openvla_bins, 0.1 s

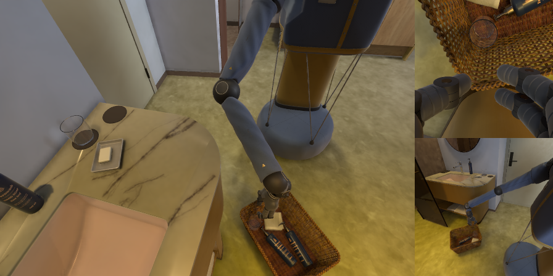R 272 355 1097, -12 61 78, 10 79 -60, 28, tips 0 -26 177, 15 24 178, -15 24 178. Camera 1436, -10 -61 -79

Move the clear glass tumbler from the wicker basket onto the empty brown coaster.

131 136 133 132 128 132 47 128 128 128 128 128 128 128 128 128
